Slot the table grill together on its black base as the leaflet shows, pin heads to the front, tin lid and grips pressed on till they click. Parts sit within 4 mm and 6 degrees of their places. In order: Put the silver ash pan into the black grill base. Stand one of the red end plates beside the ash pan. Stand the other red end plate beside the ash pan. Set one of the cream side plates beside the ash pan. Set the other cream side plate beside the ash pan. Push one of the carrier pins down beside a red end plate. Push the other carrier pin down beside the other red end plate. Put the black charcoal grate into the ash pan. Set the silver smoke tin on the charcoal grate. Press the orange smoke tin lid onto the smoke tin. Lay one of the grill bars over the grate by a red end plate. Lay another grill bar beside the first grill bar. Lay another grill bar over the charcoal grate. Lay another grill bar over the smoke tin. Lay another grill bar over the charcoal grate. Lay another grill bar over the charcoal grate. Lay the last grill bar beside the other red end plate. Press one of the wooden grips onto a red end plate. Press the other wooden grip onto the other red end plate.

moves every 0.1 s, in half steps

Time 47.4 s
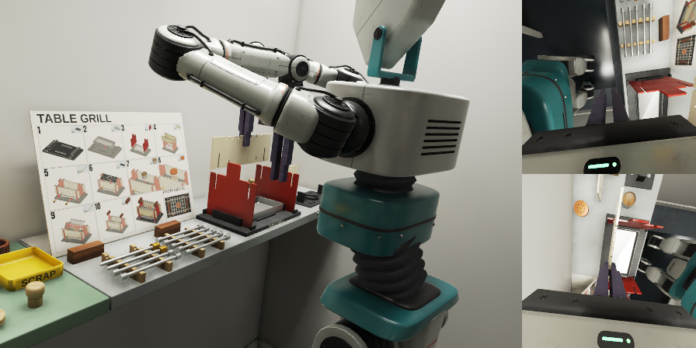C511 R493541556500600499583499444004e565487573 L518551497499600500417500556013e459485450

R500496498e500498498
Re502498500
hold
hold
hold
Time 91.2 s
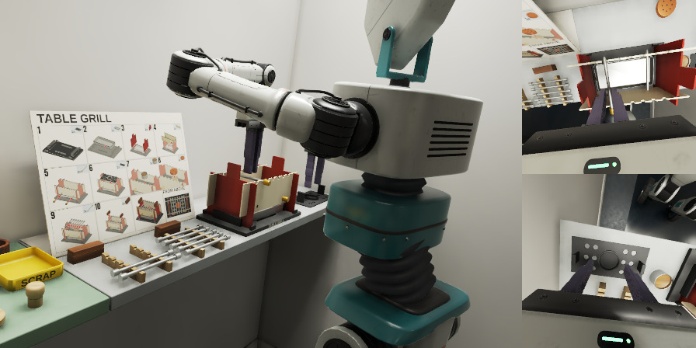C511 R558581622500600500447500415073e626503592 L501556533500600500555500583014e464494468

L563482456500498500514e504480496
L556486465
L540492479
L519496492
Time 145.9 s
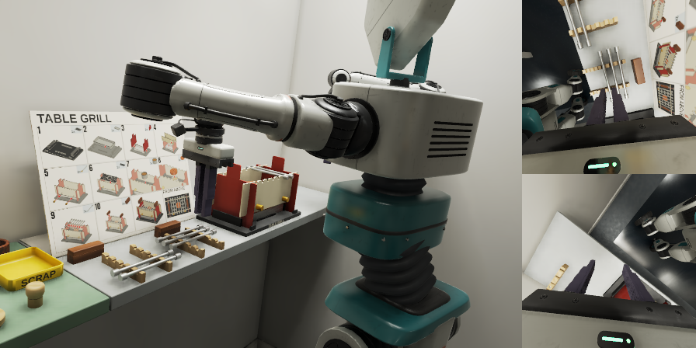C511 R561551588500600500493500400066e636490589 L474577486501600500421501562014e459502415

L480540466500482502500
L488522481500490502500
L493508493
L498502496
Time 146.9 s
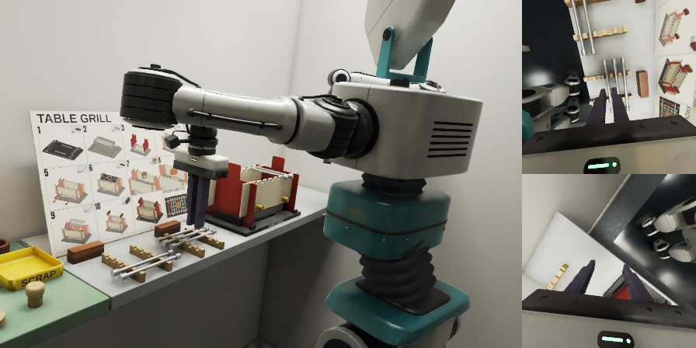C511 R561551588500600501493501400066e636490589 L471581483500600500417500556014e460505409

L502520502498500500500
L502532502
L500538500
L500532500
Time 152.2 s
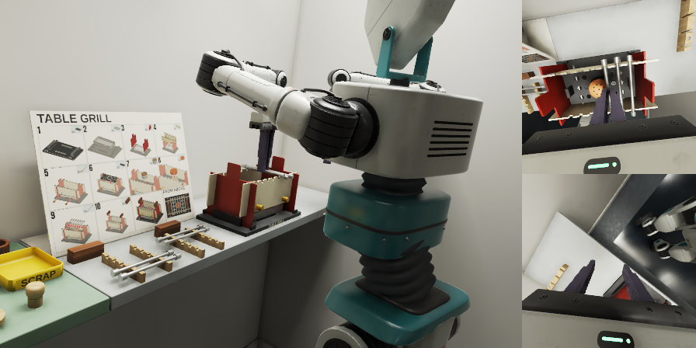C511 R561551588500600500493500400066e636490589 L509559554500600500555500583007e476492486

L500514500
L500512500
L500506500500500502500
hold
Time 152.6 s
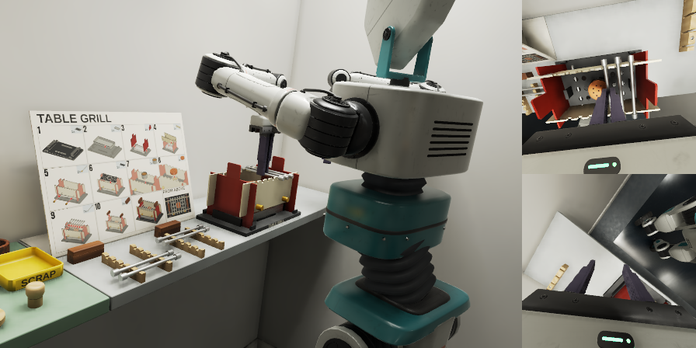C511 R561551588500600500493501400066e636490589 L509561554499600500555501583007e476493486

hold
L500500500500500500510
L500500500500500500507
hold
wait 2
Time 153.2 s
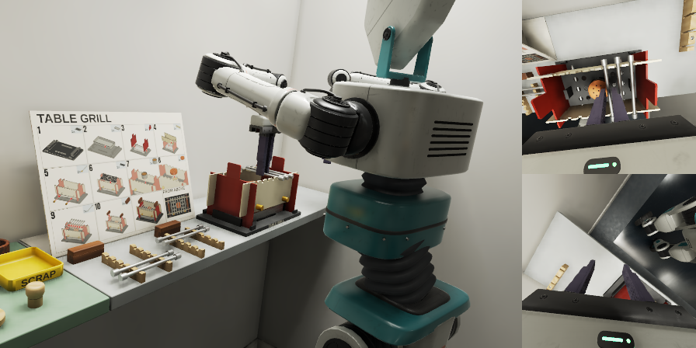C511 R561551588500600500493501400066e636490589 L509561554499600500555501583014e476493486

hold
L500492500
L500478500
L495468493500494500500
L487462477500486500500e489474475
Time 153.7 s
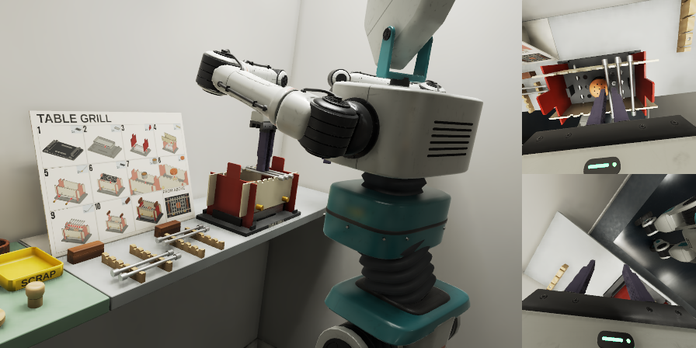C511 R561551588500600500493500400066e636490589 L508557553499600500554501584014e476491486

L479456462500476500500
L472452449500468500500
L469454439500464500500
L469460437500462500500
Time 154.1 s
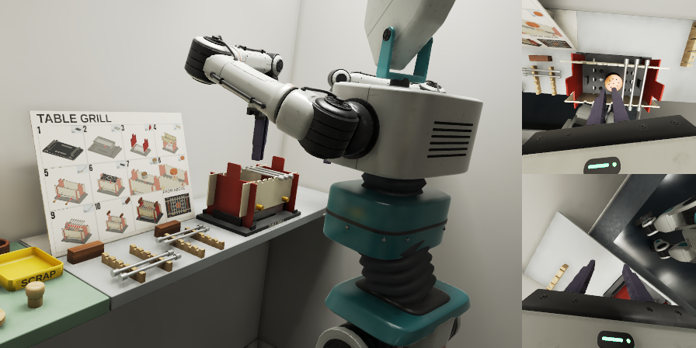C511 R561551588500600500493500400066e636490589 L503547543499600501534500594014e470485475

L468468435498462498500e472480435
L468478435498462498500e474484435
L466490433498462500500e476492432
L464504432498462500500
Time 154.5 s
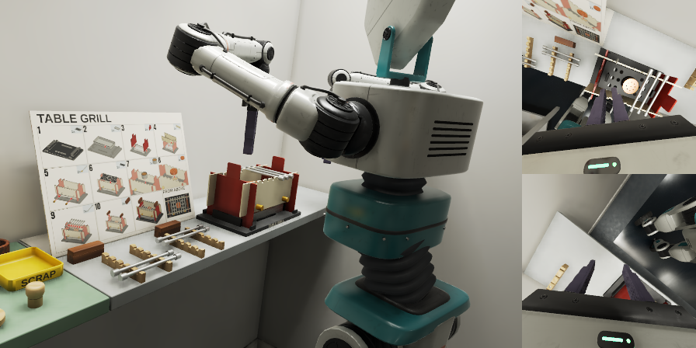C511 R561551588500600500493500400066e636490589 L496542528499600501505499600014e464482460

L462516432498462500500
L458528432498462500500
L452536435500460500500
L449540440500462500500e486522427
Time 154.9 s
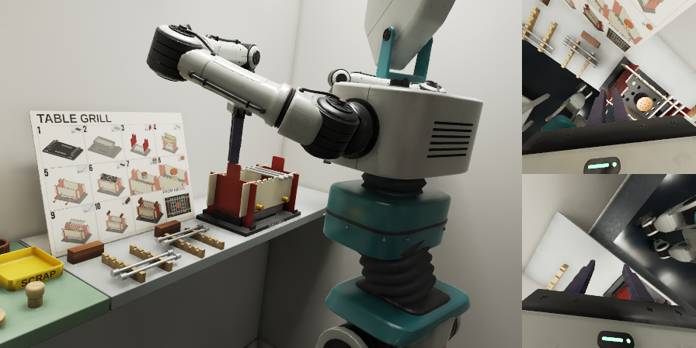C511 R561551588500600500493500400066e636490589 L486548514499600501475499597014e459486444

L451542445498462500500
L456546451498462500500
L460550454500462500500
L465550456500462500500
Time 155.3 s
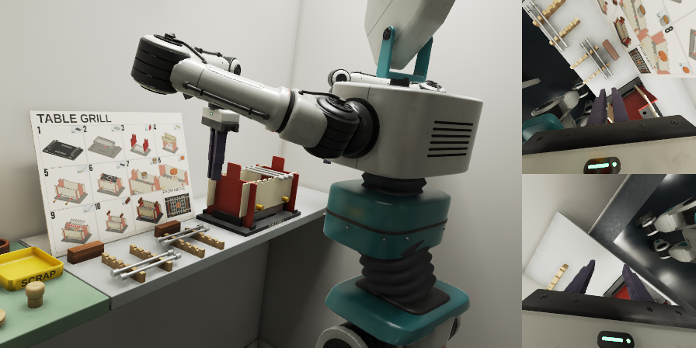C511 R561551588500600500493500400066e636490589 L477558502500600500449499586014e457492430

L471552457500462500500
L475556459500462500500
L475562457498462500500
L472568453498464500500
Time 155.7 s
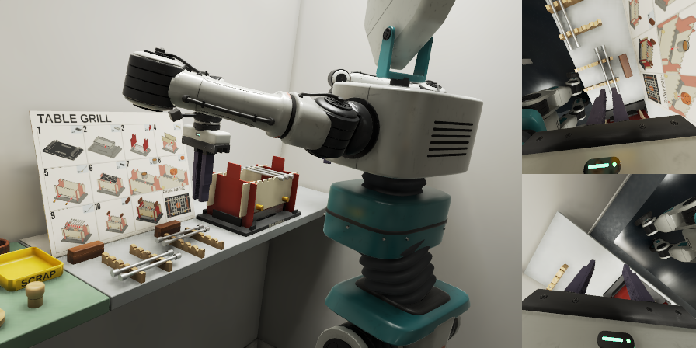C511 R561551588500600500493500400066e636490589 L471570493500600500426500567014e458499419

L477562458500472500500
L484544470500484500500e508510467
L490526483e504504483
L493512495
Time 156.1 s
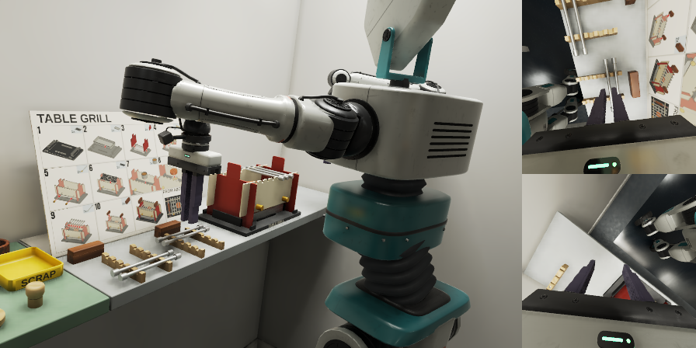C511 R561551588500600500493500400066e636490589 L467580486500600500417500556014e459503412

L498506498500500500500
hold
hold
L500498500
hold
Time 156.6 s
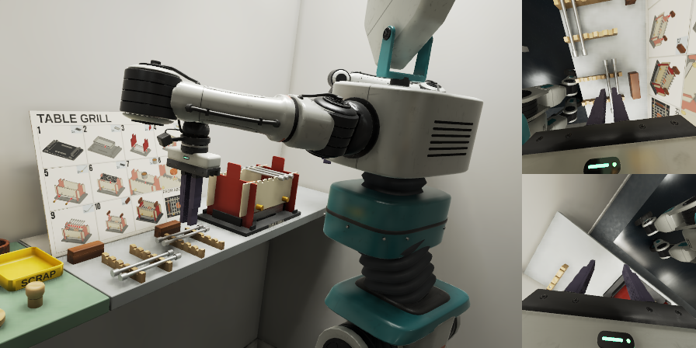C511 R561551588500600500493501400066e636489589 L466581486500600500417500556014e459504412

hold
hold
L500510500
L500520502
L500532502500498500500
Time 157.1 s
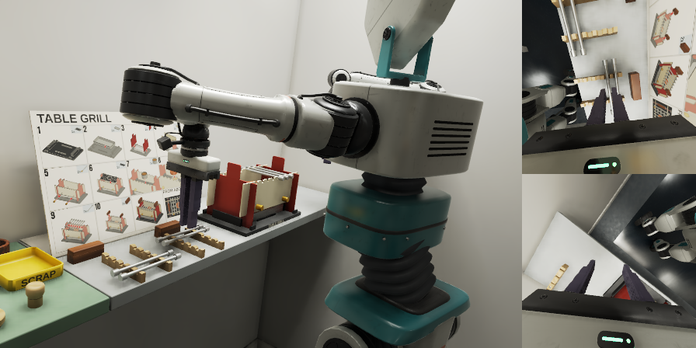C511 R561551588500600501493501400066e636489589 L466584486500600500417500556014e459504412

L502538502
L502532500
L500522500
L500510500
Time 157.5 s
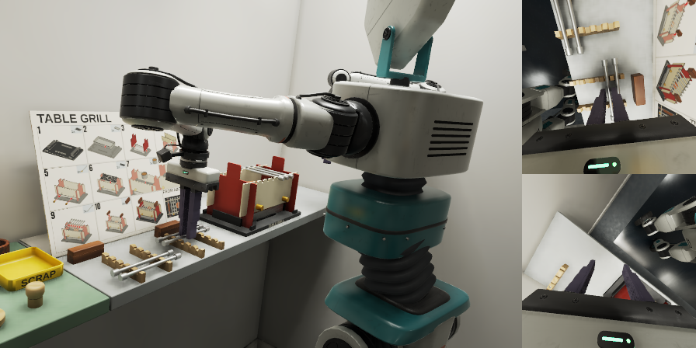C511 R561551588500600501493501400066e636489589 L466590486500600500417500556014e459506413

hold
L500500500
L500500500500500500486
hold
hold
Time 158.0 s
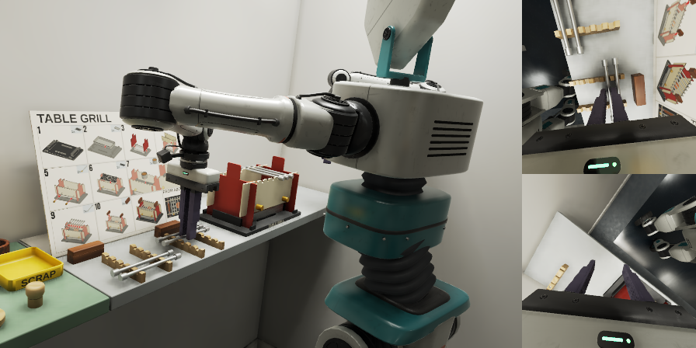C511 R561551588500600500493501400066e636489589 L467590486500600500417500556007e459506413

L500500500
hold
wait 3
L500488500
L500472502500502500500
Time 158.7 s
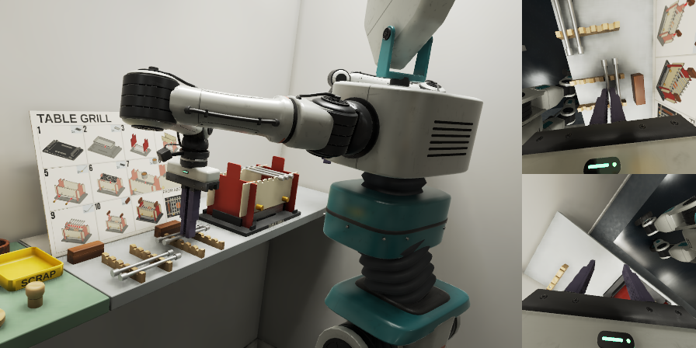C511 R561551588500600500493501400066e636490589 L467588486500600500417500556007e459506413

L505460507500512500500
L510452515500522500500
L515444522500530500500e496476521
L517442526500534500500e495474529
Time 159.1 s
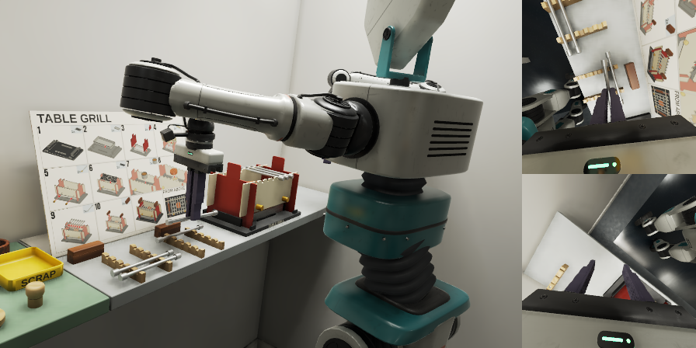C511 R561551588500600501493501400066e636490589 L469577490500600500428500570007e458502415

L519440528500536500500e496474533
L520440530500536500500e498470532
L520438534500538500500
L522434538500538500500
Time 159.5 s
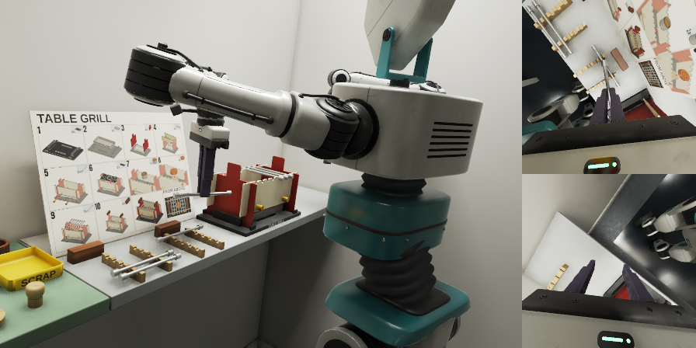C511 R561551588500600501493501400066e636490589 L473564497500600500451500587007e458496422

L525434543500536500500
L530434549500536500500
L535440558500536500500
L538448564500536500500
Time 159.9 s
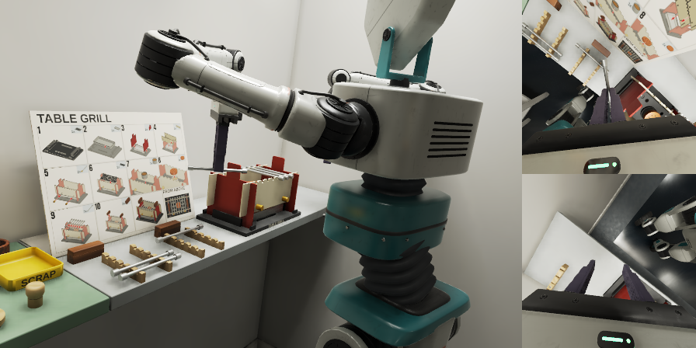C511 R561551588500600501493501400066e636490589 L480550508500600500477500597007e458489435

L538462564500536500500
L537474562502536500500e514476569
L537486560502536500500e516480565
L537494560502536500500e518488564
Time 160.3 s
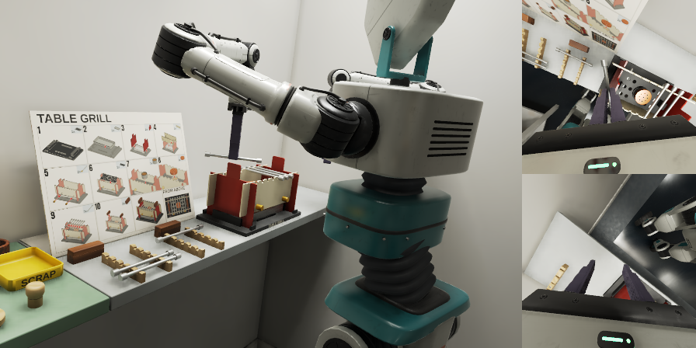C511 R561551588500600501493501400066e636489589 L489545522500600500504500600007e461484451

L537504562500536500500
L537512562500536500500
L537520560502536500500
L537526560502536500500
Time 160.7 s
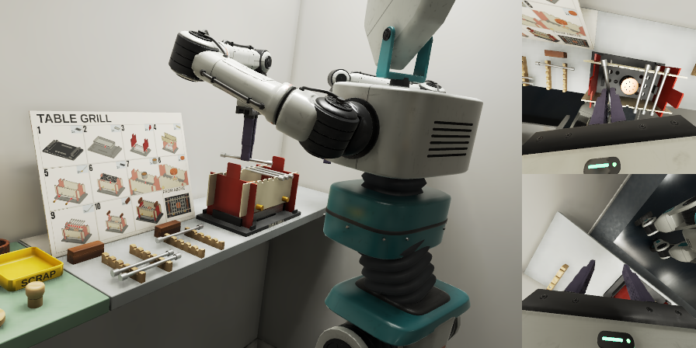C511 R561551588500600501493501400066e636490589 L497548535500600500532500595007e465485466

L537532562502536500500e525514561
L537534560502534500500e529514561
L528528547502526500500e523514546
L518520530502518500500
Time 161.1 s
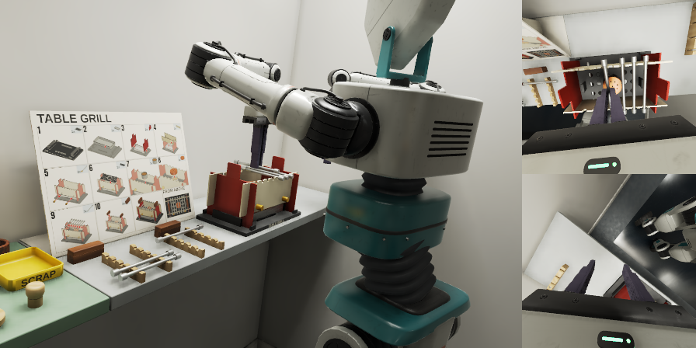C511 R561551588500600501493501400066e636490589 L504555547500600500552500585007e471488478

L508510515502510500500
L505504505
hold
hold
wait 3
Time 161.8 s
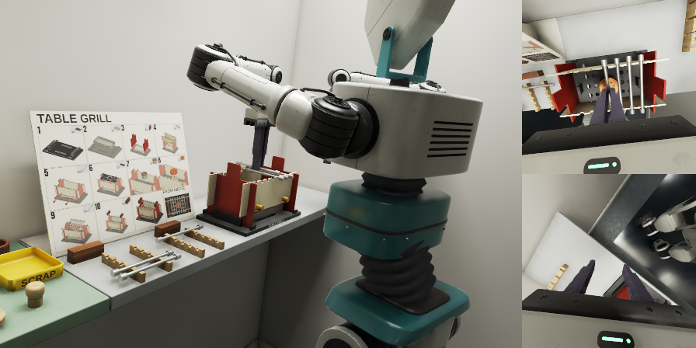C511 R561551588500600500493501400066e636490589 L505556548500600500555500584007e472489480

L498506500
L500514500500502500500
L500518498
L500516498
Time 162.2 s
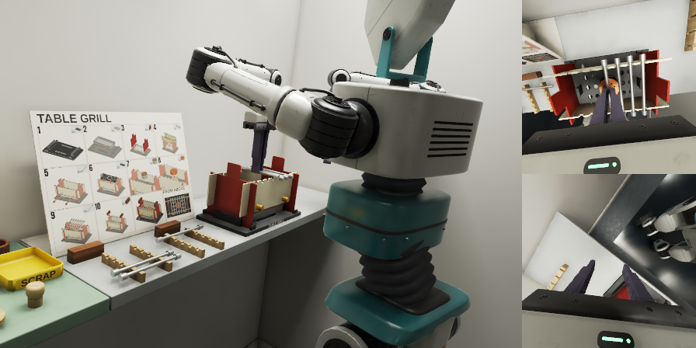C511 R561551588500600500493500400066e636490589 L504559548500600500555500583007e472491480

L500514500
L500512500
L500508500
hold
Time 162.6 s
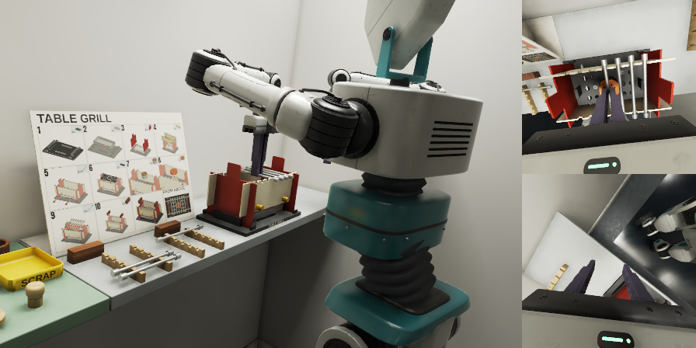C511 R561551588500600501493501400066e636490589 L505561548500600500555500583007e471492480

hold
L500500500498500500510
L500500500498500500507
L500502500500500500500
hold
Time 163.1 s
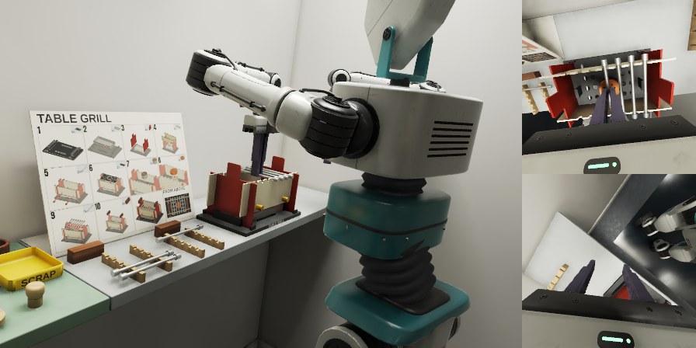C511 R561551588500600500493501400066e636490589 L505561548500600500555500583007e472492481

hold
hold
L500490500
L500478500
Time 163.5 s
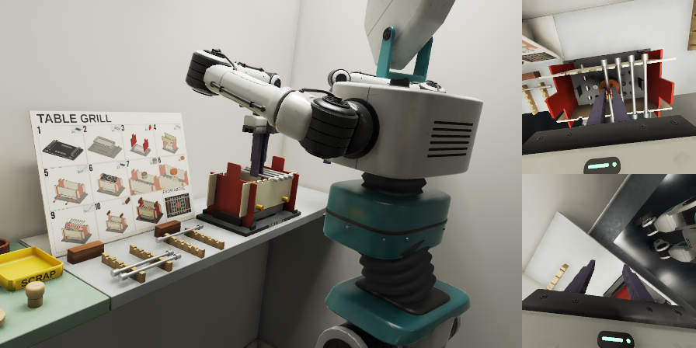C511 R561551588500600500493500400066e636490589 L504560548500600500555500583014e472492480

L497466494500494500500
L494460481500484500500
L488454467500476500500e488470467
L483452458500468500500e485466457
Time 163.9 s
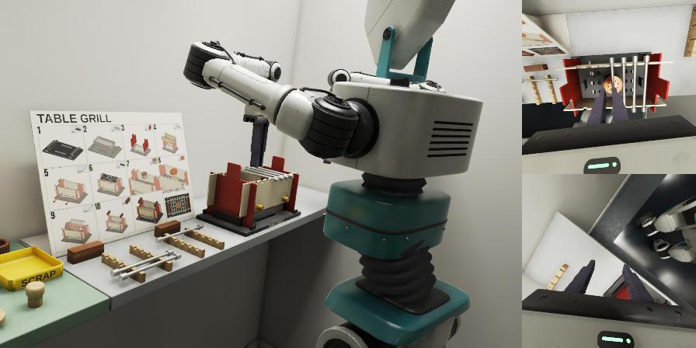C511 R561551588500600500493500400066e636490589 L503552544500600500546500589014e470487476

L480456450500462500500e482472452
L478462446498462500500e482478448
L473470443498462500500e481484444
L471482439498462498500e479490440
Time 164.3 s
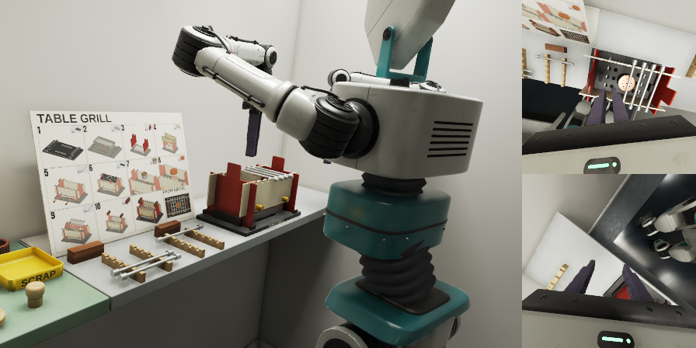C511 R561551588500600500493500400066e636490589 L498543533500600500519500598014e466482465

L469494437498462498500
L466506435498462500500
L462518436498462500500
L458530436500462500500
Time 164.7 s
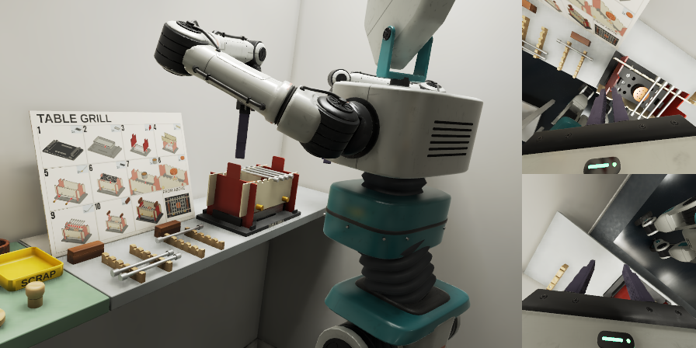C511 R561551588500600500493500400066e636490589 L491544519500600500490500599014e461483450

L459542440500462500500
L457548445498462500500e488522435
L458552449498462500500
L460554454498462500500
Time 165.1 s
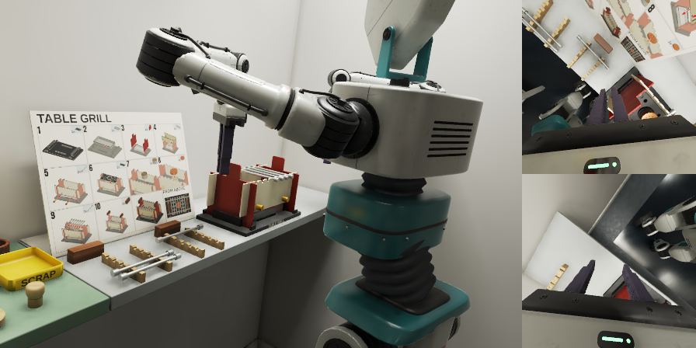C511 R561551588500600500493500400066e636490589 L481554506500600500461500592014e458489435

L463554458498464500500
L464552464500464500500
L464552468500462500500
L464552470500462500500
